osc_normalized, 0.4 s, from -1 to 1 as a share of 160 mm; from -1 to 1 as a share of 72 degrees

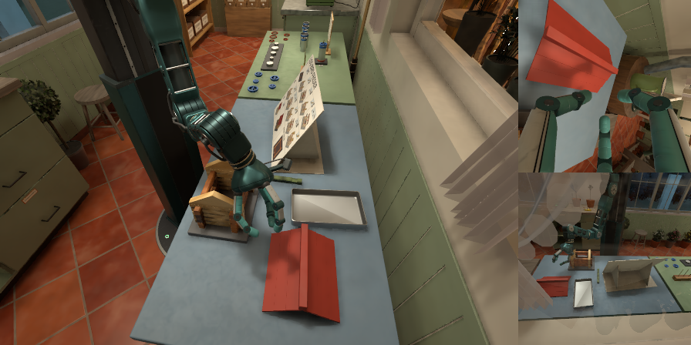R 549 -149 166, 66 -32 -68, 22 -78 59, 46, tips 0 -31 152, 27 16 152, -27 15 152. Base. Camera 747 -400 666, -46 53 -71, 77 63 -3

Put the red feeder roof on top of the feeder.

[0.149, 0.020, -0.089, 0.240, 0.064, -0.406, 0.38, 0.000, 0.000, 0.000, 0.000, 0.000, 0.000, 0.000, 0.000, 0.000, 0.000, 0.000, 0.000]
